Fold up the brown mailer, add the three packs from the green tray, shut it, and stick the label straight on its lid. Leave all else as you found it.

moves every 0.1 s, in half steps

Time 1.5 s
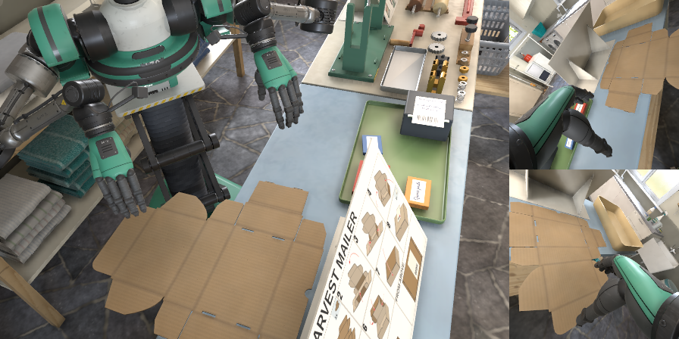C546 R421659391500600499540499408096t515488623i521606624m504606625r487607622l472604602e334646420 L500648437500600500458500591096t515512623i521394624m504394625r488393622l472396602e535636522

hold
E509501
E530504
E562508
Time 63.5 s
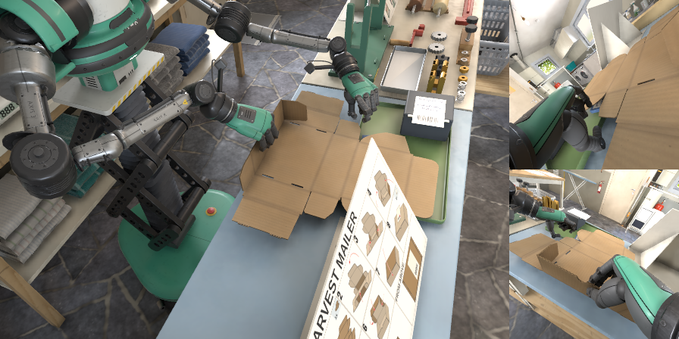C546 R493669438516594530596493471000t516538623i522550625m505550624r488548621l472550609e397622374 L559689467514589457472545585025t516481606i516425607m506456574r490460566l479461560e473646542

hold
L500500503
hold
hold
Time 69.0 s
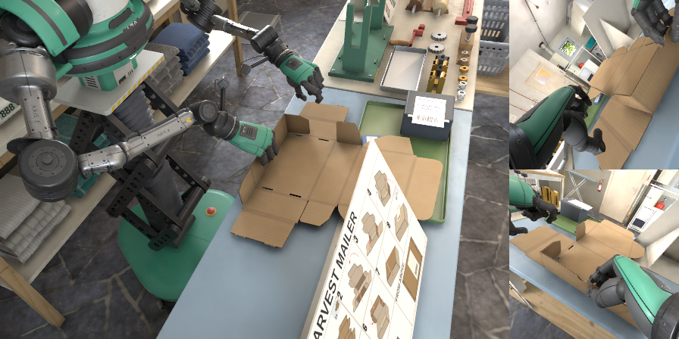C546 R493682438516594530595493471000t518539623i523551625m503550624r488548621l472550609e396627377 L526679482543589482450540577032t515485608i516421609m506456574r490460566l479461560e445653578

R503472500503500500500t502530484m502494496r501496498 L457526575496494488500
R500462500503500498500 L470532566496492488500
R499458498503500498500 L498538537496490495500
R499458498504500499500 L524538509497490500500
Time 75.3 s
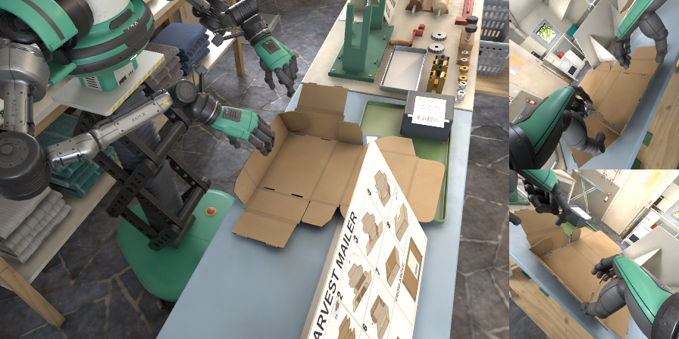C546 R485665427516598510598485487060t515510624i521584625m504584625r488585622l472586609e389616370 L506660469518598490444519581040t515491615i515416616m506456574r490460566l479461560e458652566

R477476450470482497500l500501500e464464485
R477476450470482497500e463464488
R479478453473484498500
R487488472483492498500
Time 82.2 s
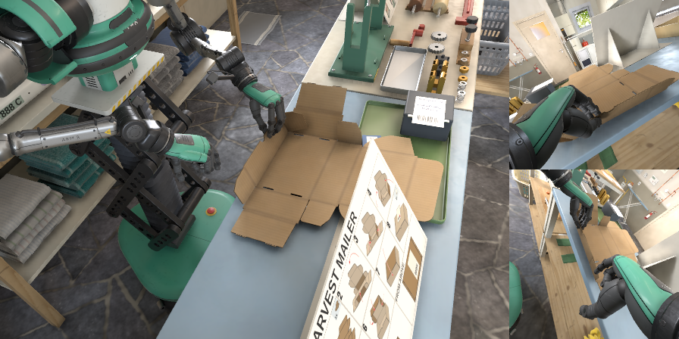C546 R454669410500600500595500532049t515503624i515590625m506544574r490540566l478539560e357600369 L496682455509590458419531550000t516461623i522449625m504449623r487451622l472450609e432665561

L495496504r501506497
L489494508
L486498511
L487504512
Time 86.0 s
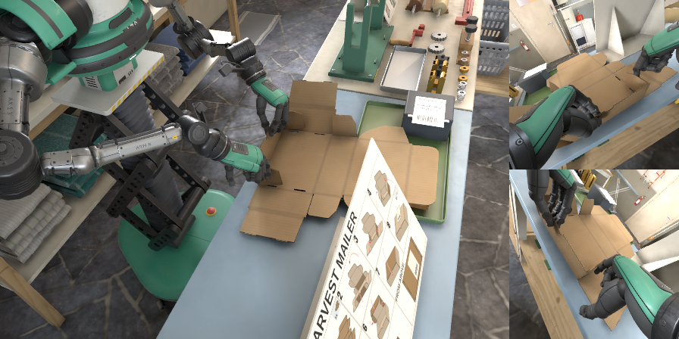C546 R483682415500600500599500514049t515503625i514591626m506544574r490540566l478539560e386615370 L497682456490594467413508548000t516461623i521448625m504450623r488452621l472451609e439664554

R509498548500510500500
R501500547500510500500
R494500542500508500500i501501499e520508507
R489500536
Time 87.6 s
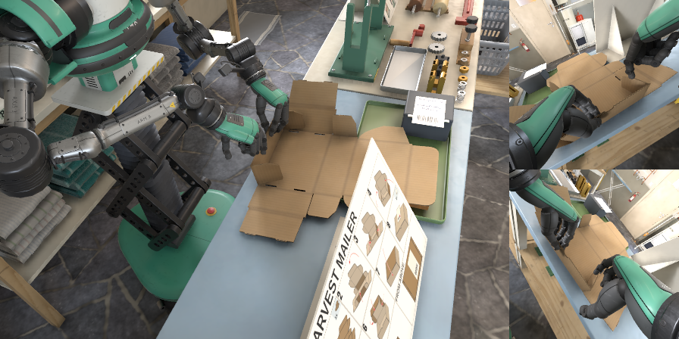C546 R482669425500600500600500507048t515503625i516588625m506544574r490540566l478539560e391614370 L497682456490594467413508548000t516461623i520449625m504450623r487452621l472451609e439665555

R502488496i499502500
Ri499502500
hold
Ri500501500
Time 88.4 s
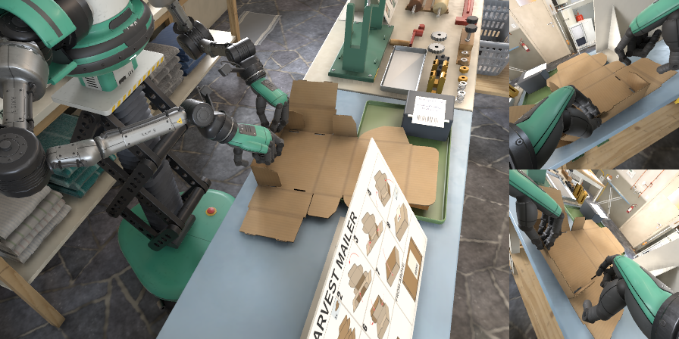C546 R492672416509600503598490516032t516514612i516578609m506544574r490540566l478539560e390614370 L497682456490594467413508548000t515461623i520449625m504450623r487452621l472451609e439665554

R573522437507480480500t500503492i501497497
R573522437506480478500t500503497i501498500 Lt500469484m500505497r501505498
R571522438506482478500t499501500i500498500
R568520438506484478500t500506499i501493498m500500498r500500498l501500498
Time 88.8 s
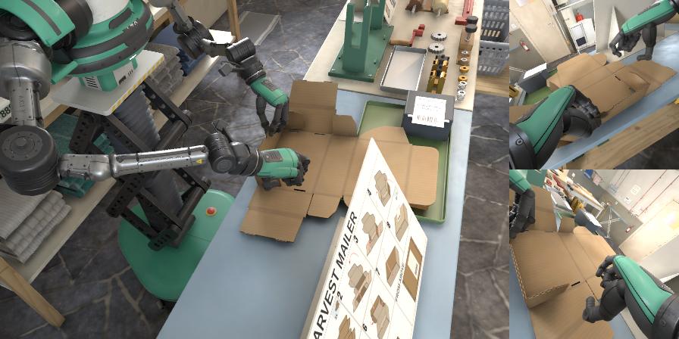C546 R508676403523597511592475529027t516517607i516575608m506544574r490540566l478539560e395615371 L497682456490594467413508548000t515461623i520449626m504450623r487452621l472451609e439664554

R567518439504486479500t500502499i499500500m500500501r499500500l501500500e534544525 L500508503
R571520438504484479500i500502500m500500501r500500501e539570541 L500498503
R570524440504484479500m500500501r500500501l500500501e555572556 L501484502r502506497
R561528448505486481500i500501500e566556563 L501466502501500502500
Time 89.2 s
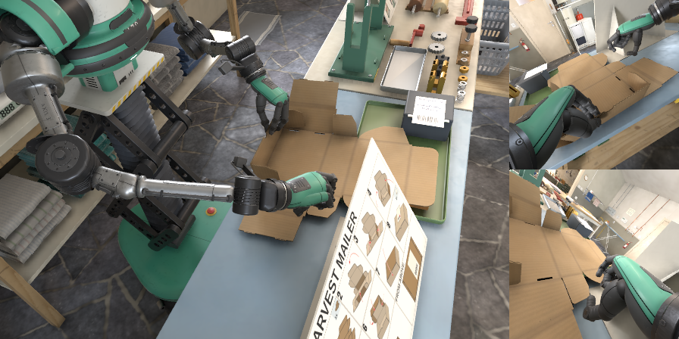C546 R523681390535592518584461538026t516519606i516575607m506544574r490540566l479539560e405627380 L497679456490594467413507548000t515461623i520448626m504449623r488452622l472451609e440665554

R551532461504488482500e576532568 L500452500
R531544484502492489500e564520557 L498452501
R514544502 L500450500
R505532506 L500468500
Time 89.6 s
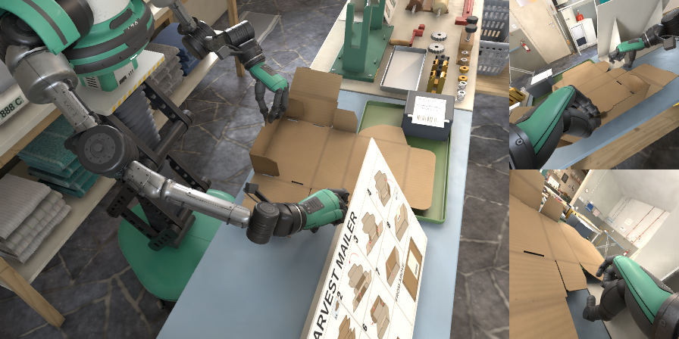C546 R529690388540589522579455542026t516519606i516575607m506544574r490540566l479539560e418632392 L497669456490594467413507548000t515461623i520448626m504449623r488452621l472451609e444664552

hold
hold
R498500501
hold
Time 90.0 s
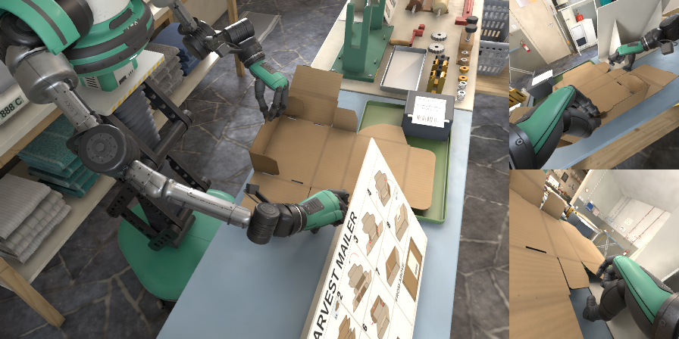C546 R529690388540589521579455542026t516519606i516575607m506544574r490540566l479539560e418633393 L497669456489594467413507548000t515461623i520448626m504449623r488452621l472451609e444664551

hold
R504500512
R509500526
R510498533
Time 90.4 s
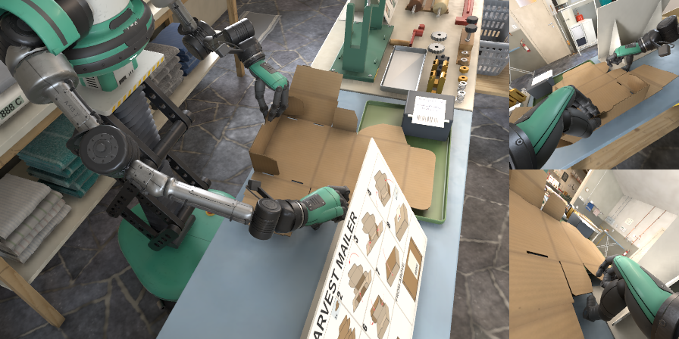C546 R530690390540589521579455542026t516519606i516575607m506544574r490540566l479539560e418633393 L497669456489594468413507548000t515461623i520448626m504449623r488452621l472451609e444664551

R509498528 L498502501
R506496518 L498518501
R503492508 L500538500
R502484503 L500548500
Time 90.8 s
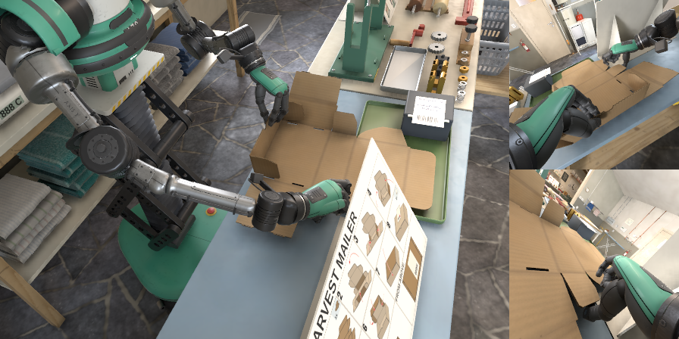C546 R531689394540589521579455542026t516519606i516575607m506544574r490540566l479539560e418634393 L497674456489594467413507549000t515461623i520448626m504449623r488452621l472451609e443664552

R502476506 L500550500t501470485i499522489r501505497
R504472512495504504500 L500542500
R509468518490508507500t501500500 L498534501
R512470526490512510500 L498526501
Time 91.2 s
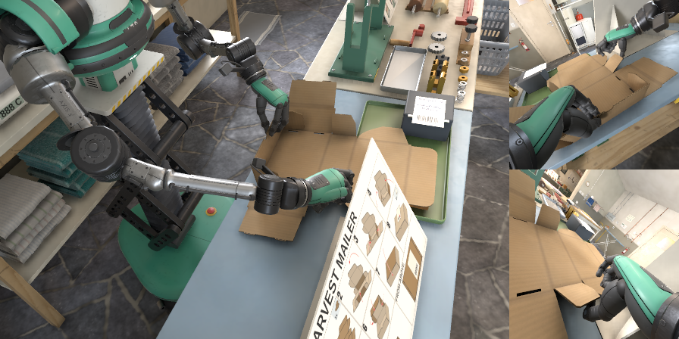C546 R533683397537591515582460540026t516518607i516575607m506544574r490540566l479539560e416631389 L497681456490594467413508548000t515461623i520449625m504450623r488453621l472451609e439665554

R514472532490514510500 L500524503m501505498r500503498
R518480537488514511500e517446482 L500526503
R520488540488514511500 Lt505468483i499519490r500502499
R521498541488516511500
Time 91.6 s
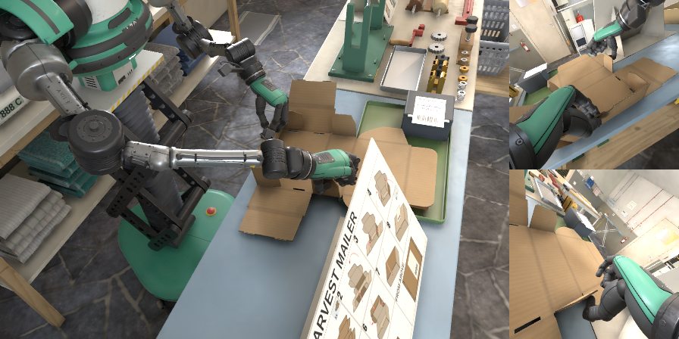C546 R536680405531595503589470534026t516518607i516575607m506544574r490540566l479539560e419620386 L497682456491594466413509548000t516461623i521449625m505450623r488452620l472451609e439665555

R521506544488516511500
R521512541492512509500
R520520540495508506500
R517528535t501501499
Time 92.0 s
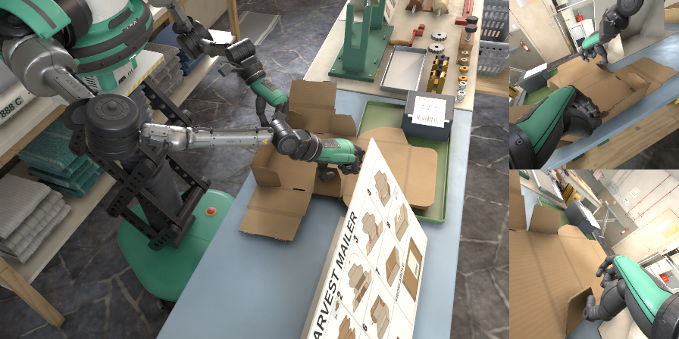C546 R539683414526597496593477529026t516519606i516575607m506544574r490540566l479539560e426616391 L497682456490594466413509548000t517461623i522449625m505450623r488452620l472451609e439665555

R513532528e519508525
R510530520t500501500
R510526513
R507532510
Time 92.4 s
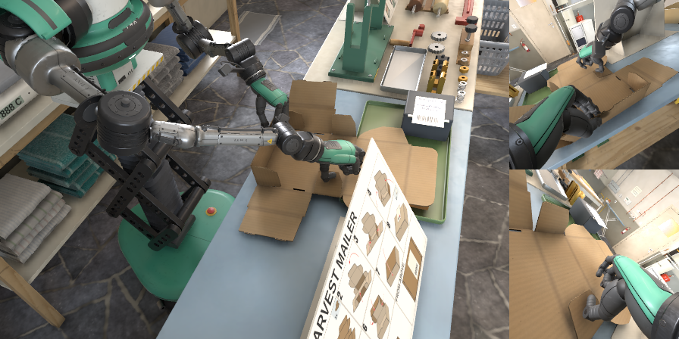C546 R541688418525597496593477528025t516519606i516575607m506544574r490540566l479539560e430618396 L497682456490594466413509548000t517461623i522449625m505450623r488452620l472451609e439664555

R507532510
R504500502t501500500
R502466496 L502522499
R504440485t501499501 L503516498
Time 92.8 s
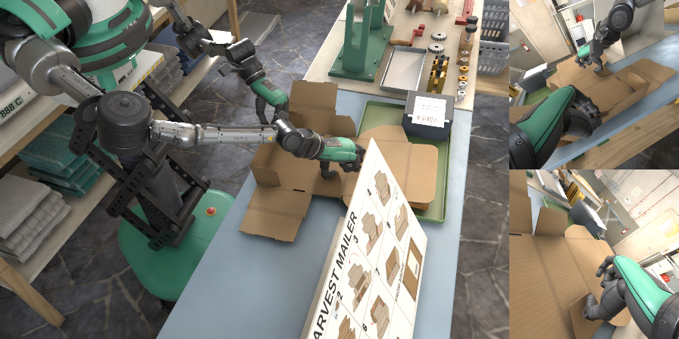C546 R541685419526597496593477528025t517520606i516575607m506544574r490540566l479539560e430618395 L497682456490594466413508548000t517461623i522449625m505450623r488452620l472451609e439664555

R497432480 L502510499
R491432469 L500508500
R487438460e479464466
R490462470
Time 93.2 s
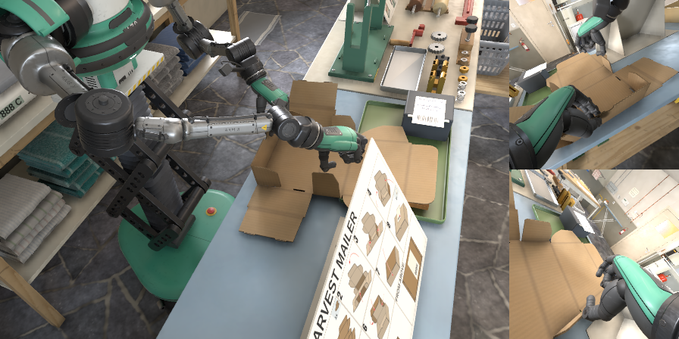C546 R539671412526596495593476528026t517519607i516575607m506544574r490540566l479539560e426611388 L497682456490594467413508548000t517461623i522449625m505450623r488452621l472451609e439664554

hold
hold
hold
hold
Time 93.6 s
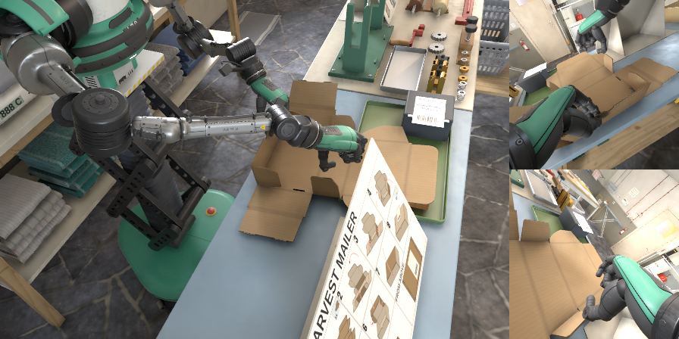C546 R539671411526597496593477528026t517519607i516575607m506544574r490540566l479539560e425610387 L497682456490594467413508548000t517461623i522449625m505450623r488452621l472451609e439664554

R500500500
R496500498t499498500i499502500
R462506489498504497500t499495502i499504502
R418514482496508491500t499496501
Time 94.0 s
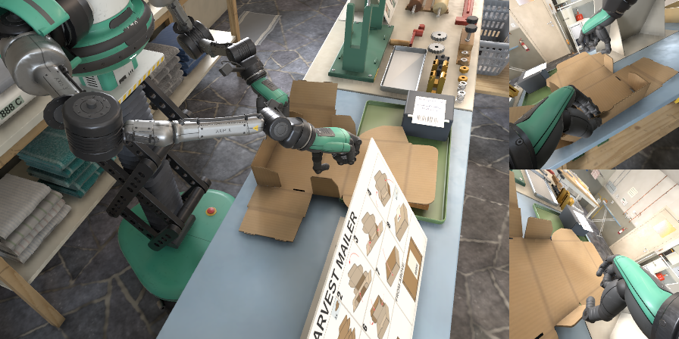C546 R533671410527596493593475527030t516516608i516578609m506544574r490540566l479539560e422609384 L497682456490594467413508548000t517461623i522448625m505450623r488452621l472451609e439664554

R394518480496508488500
R391516479495508486500i500501500
R393516478493508488500
R396516479494508489500
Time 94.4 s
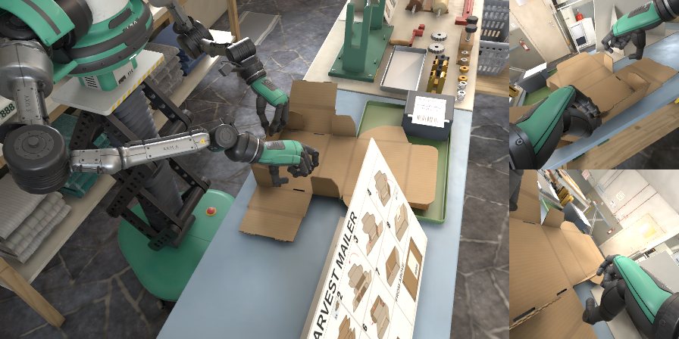C546 R509674405537592487592467522032t516515608i516579609m506544574r490540566l479539560e398616373 L497682456490594467413508548000t517461623i522449625m505450623r488452621l472451609e439664554

R396516479494508489500
R395518477493508488500 L500508500
R395518477495508486500 L500498500
R397520477496508488500 L500486500
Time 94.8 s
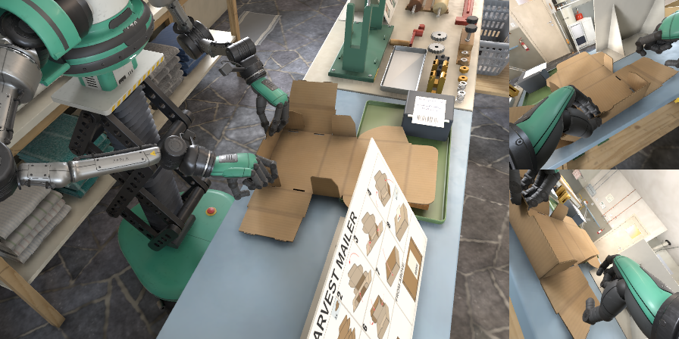C546 R487678400545587480589459518032t516515608i516579609m506544574r490540566l479539560e374618370 L497681456489594468413507548000t517461623i522448625m505450623r488452621l472451609e439664554

R415532477496508491500 L500472500498500501500
R439546479497508492500e460494503 L500462500496500501500
R480552477501510494500 L501458502496500501500e517496500
R518548474502510496500 L501458502497500502500
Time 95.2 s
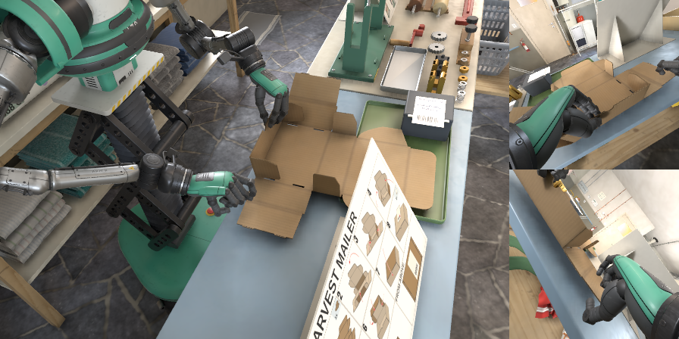C546 R478687395548584477588454513032t516515608i516579609m506544574r490540566l479539560e364617370 L497673456489593465413508548000t517461623i522448625m505450623r488452621l472451609e442664554

R524530482502506499500 L501472502
L502490499498500501500m500506497
hold
hold
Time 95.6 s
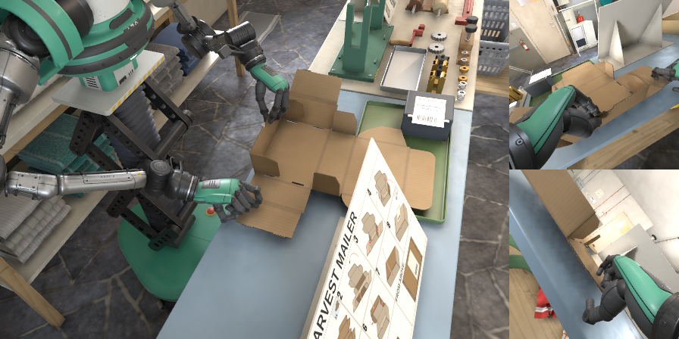C546 R480689393548585476588453511032t516515608i516579609m506544574r490540566l479539560e367620371 L497671456488593464413508548000t517461623i522448625m504450623r488452621l472451609e443664553

L498500501
hold
hold
hold
hold
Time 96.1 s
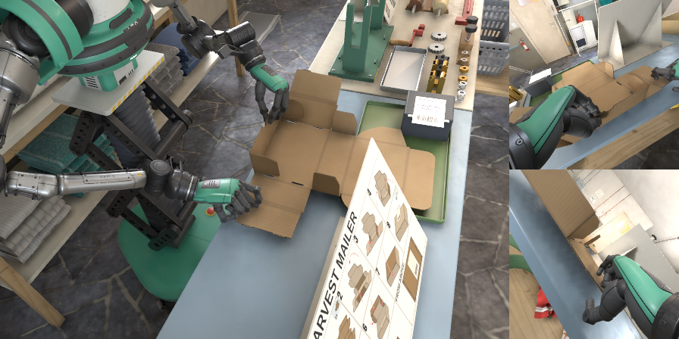C546 R480689393548585476588453511032t516515608i516579609m506544574r490540566l479539560e367620371 L497671456488593464413508548000t517461623i522448625m504450623r488452621l472451609e443664553

R516500495
R534500489
R538500487
R533500487
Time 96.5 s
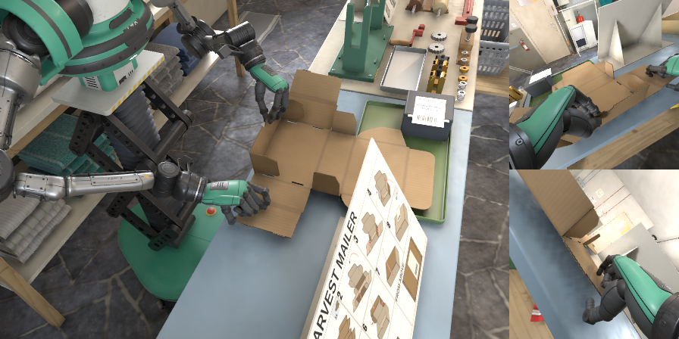C546 R486689391548585476588453511032t516515608i516579609m506544574r490540566l479539560e370622371 L497671456488593464413508548000t517461623i522448625m504450623r488452621l472451609e443664553

R521498491
R509492498499500498500 L500504500
R498478504497498492500 L500520500502500499500
R494466512493492488500 L498536501504500499500
